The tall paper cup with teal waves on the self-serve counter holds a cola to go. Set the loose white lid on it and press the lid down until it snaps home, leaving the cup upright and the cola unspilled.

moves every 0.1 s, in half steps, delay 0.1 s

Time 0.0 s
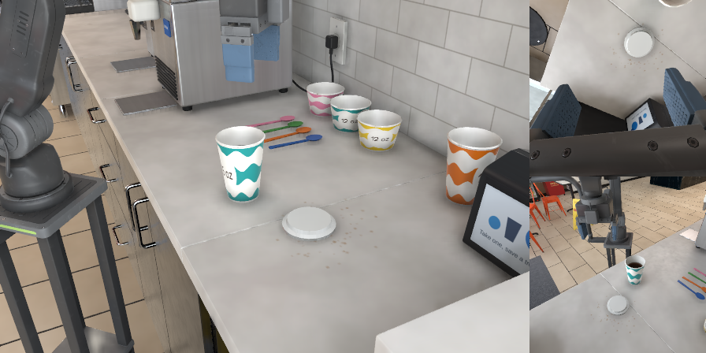C529 R493548427500600500534500594094

hold
R504516501500492500500
R510544502500482500500
R515566505500472500500
R519576506500466500500
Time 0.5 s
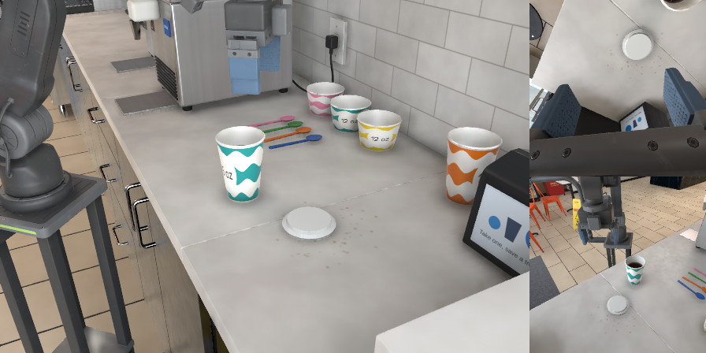C529 R495554427500600500525500597094

R521580507500464500500
R521582507500464500500
R519580506500464500500
R519582506500464500500
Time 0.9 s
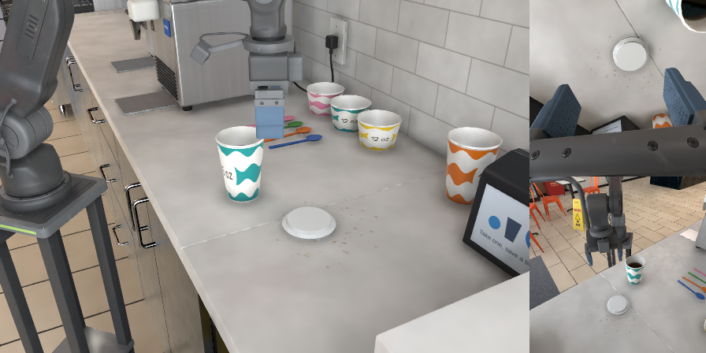C529 R499572429500600500498500600094

R519582506500464500500
R521580507500464500500
R521578507500464498500
R519580506500464498500
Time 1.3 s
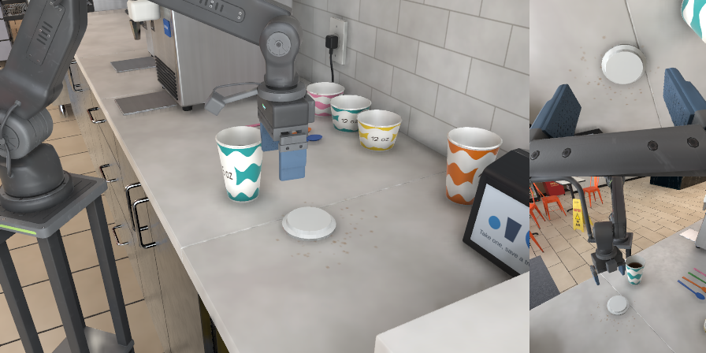C529 R504589430500600500471500596094

R517568508500470500500
R513550507500478500500
R507528504500486500500
R502512500
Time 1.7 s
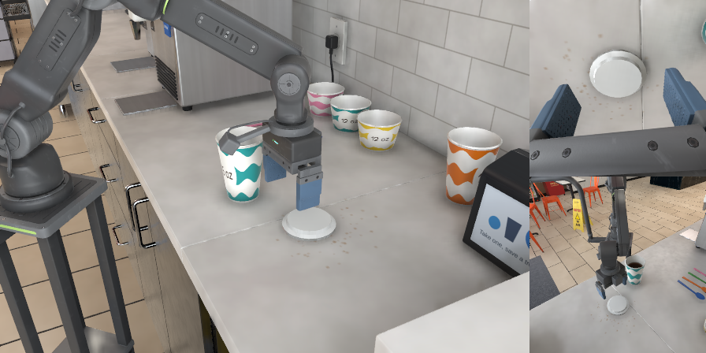C529 R507603431500600500452500588094

hold
hold
R517518506500500500497
R532538511
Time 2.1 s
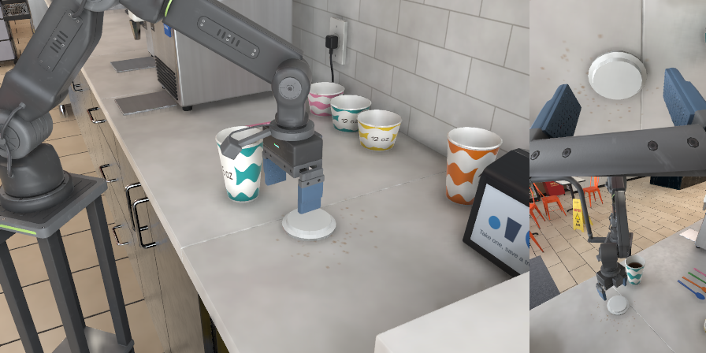C529 R507604432500600500451500587094

R536554512
R531556509
R519546506
R509530504500502498497
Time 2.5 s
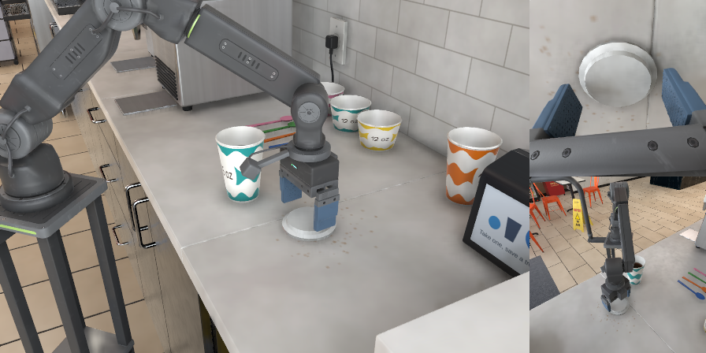C529 R515616434500600500451500587091

R504516501
R500510500500500500497
hold
R500500500500500500497
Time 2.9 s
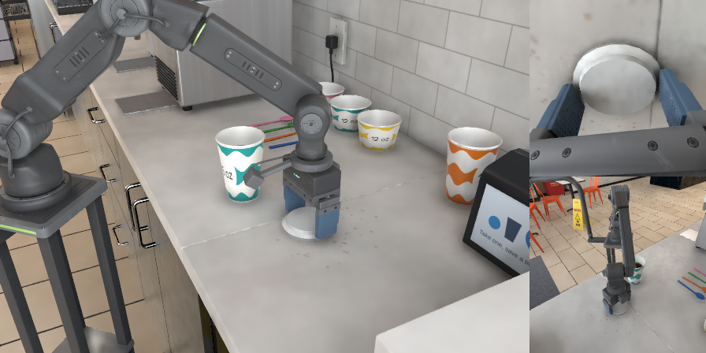C529 R515618434500600500452500588085

hold
R500498500500500500497
hold
R500500500500500500497
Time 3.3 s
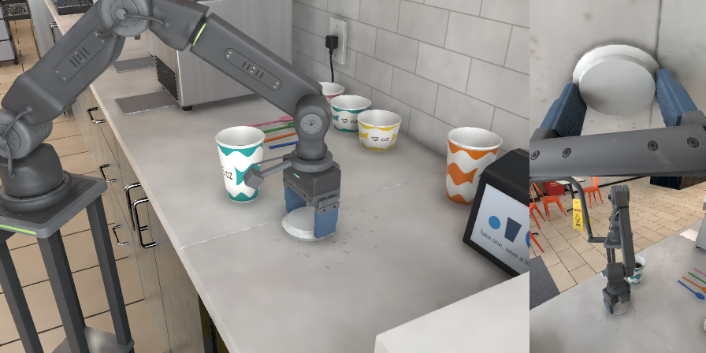C529 R515618434500600500452500588080

R500486500
R498460500
R498432500
R498414502
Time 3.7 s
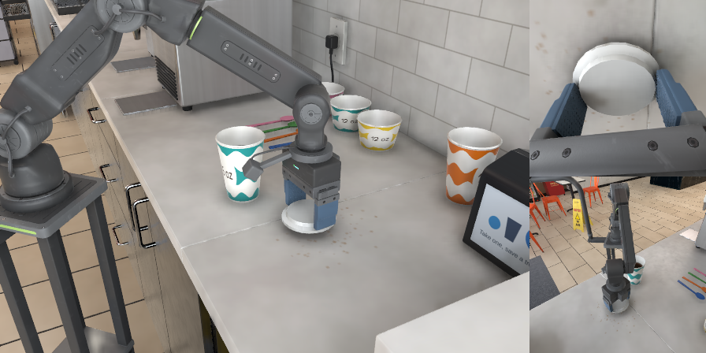C529 R515610434500600500452500588079

R495404505
R490402510
R484404515
R475410521
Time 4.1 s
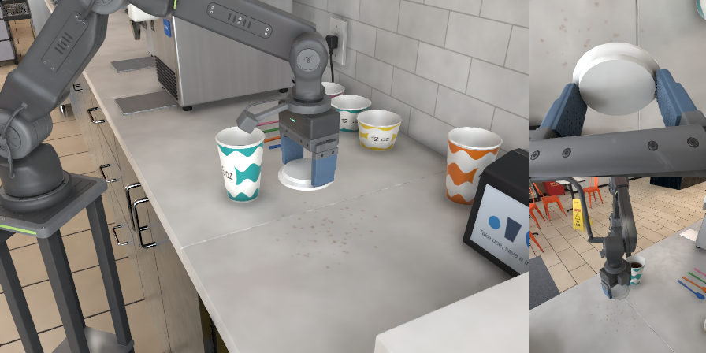C529 R513592436500600500452500588079

R462422533
R449442548
R436466558
R431490563
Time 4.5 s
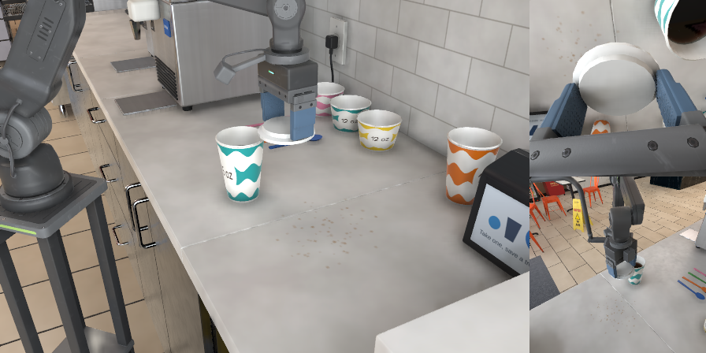C529 R504577444500600500452500588079

R431506563
R436516560
R447516548
R462512535
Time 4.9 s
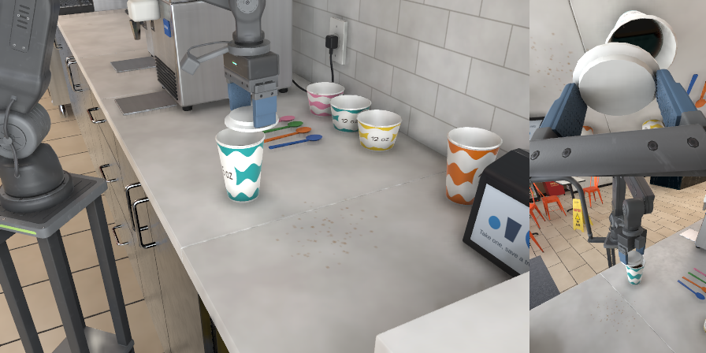C529 R488579458501600500452500588079

R477508520
R490504508
hold
hold
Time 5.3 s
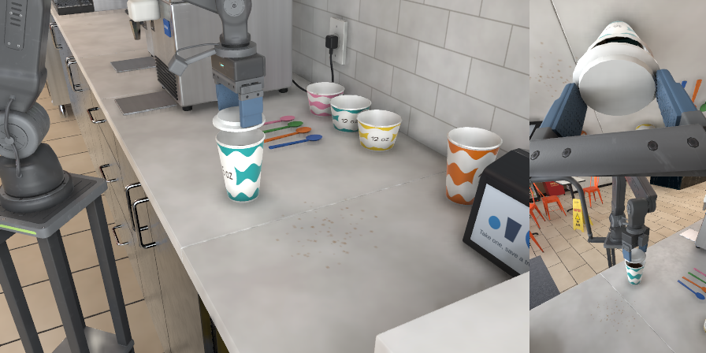C529 R485580461500600500452500588079

hold
R502514502
R501528504
R499530504
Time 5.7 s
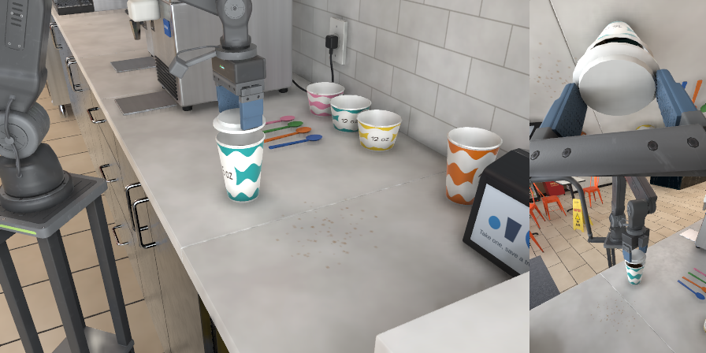C529 R486582461500600500452500588079

R500522500
R500516500
R500512500
R500512500
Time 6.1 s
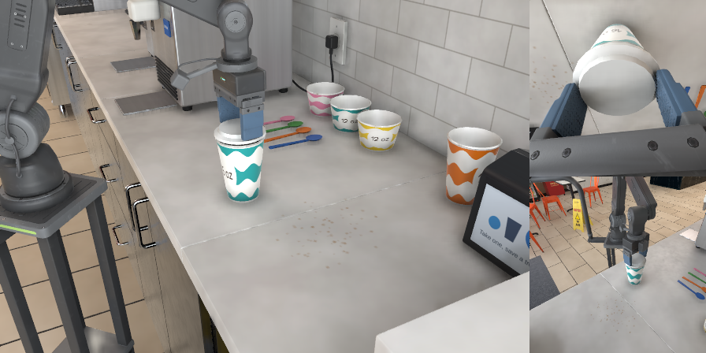C529 R485586461500600500452500588079

R500512500
R500516500
R500520500
hold
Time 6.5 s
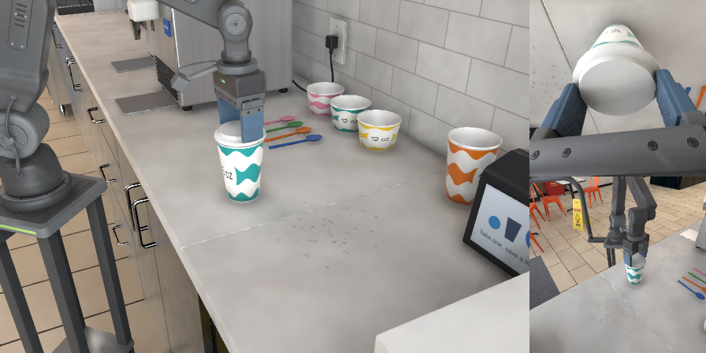C529 R486587461501600500452500588079

hold
R500508500
R500498500
R500496500
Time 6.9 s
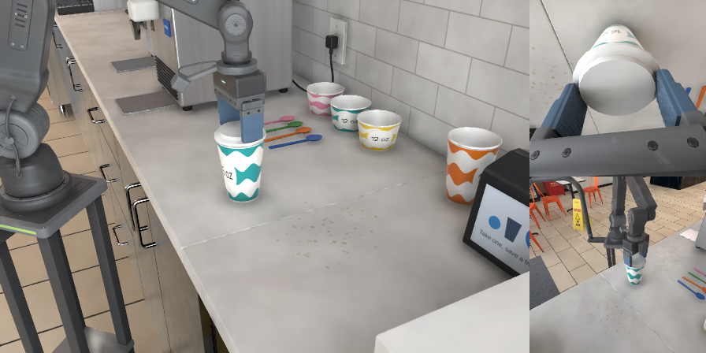C529 R486587461500600500452500588079

hold
R500496500
hold
hold
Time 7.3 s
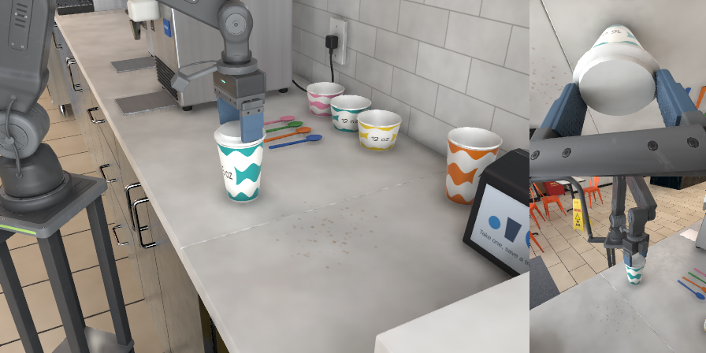C529 R485587461500600500452500588079

R500500500500500500509
R500500500500500500515
R500500500
hold
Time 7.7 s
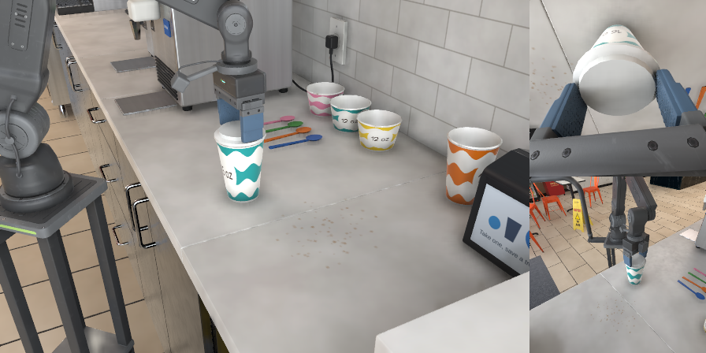C529 R485587461500600500452500588087

hold
R500498500
R500480500
R498458500
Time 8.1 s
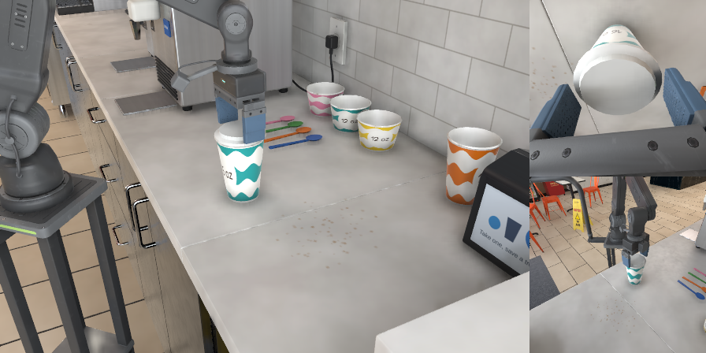C529 R485586461500600500452500588094

R493436496
R489424494
R482424490
R476432487
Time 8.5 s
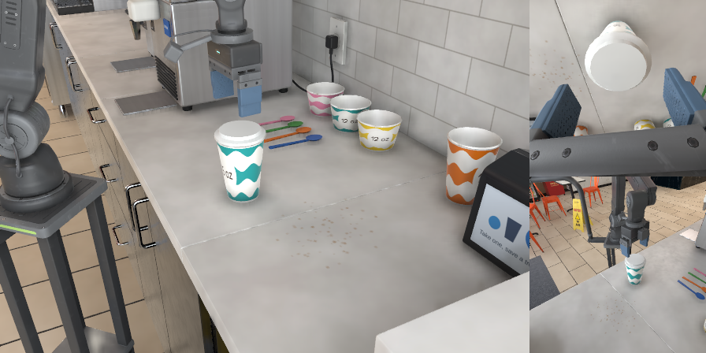C529 R483570460500600500452500588094

R476448487
R480466488
R489484494
hold
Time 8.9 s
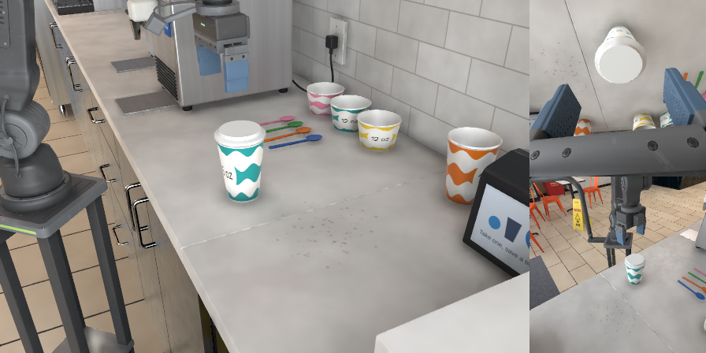C529 R479562458500600501452500588094

R500500500
hold
hold
hold
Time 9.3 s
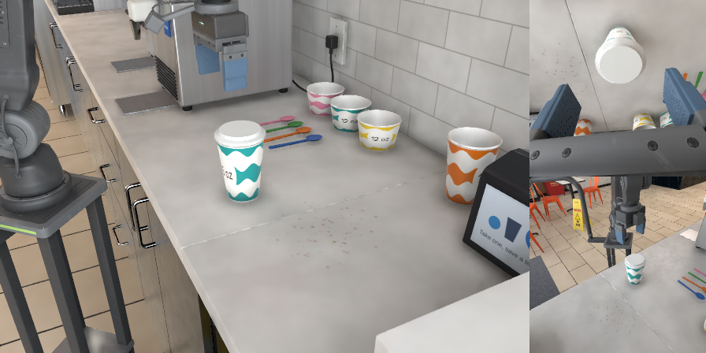C529 R479562458500600500452500588094

hold
hold
hold
hold
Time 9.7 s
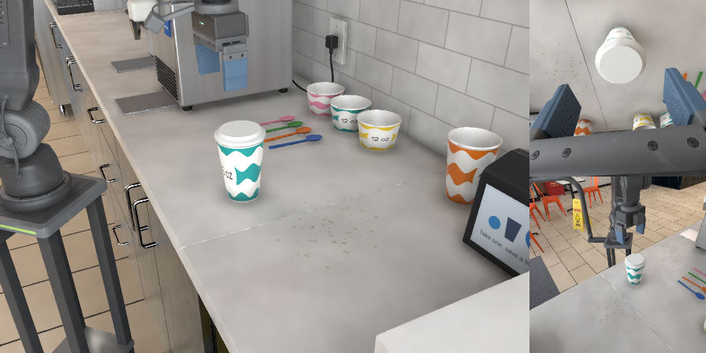C529 R479562458500600500452500588094

done
